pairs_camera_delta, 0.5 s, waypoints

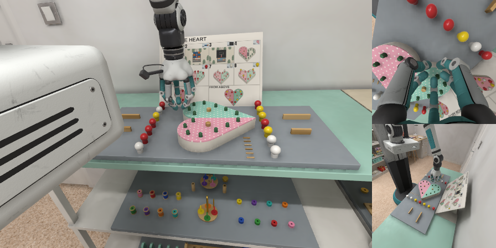R -23 -69 657, 8 85 51, 49 -48 73, 29, tips 0 -22 147, 21 -7 146, 13 18 146, -13 18 146, -21 -7 146. Base. Camera 1179, -8 -85 -52

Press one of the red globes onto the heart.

position x=-92 y=+22 z=+4 rotation rx=+0.1 ry=-2.0 rz=-1.6 thumb thumb_x=+0 thumb_y=+0 thumb_z=+0 index index_x=+0 index_y=+0 index_z=+0 middle middle_x=+0 middle_y=+0 middle_z=+0 ring ring_x=+0 ring_y=+0 ring_z=+0 little little_x=+0 little_y=+0 little_z=+0
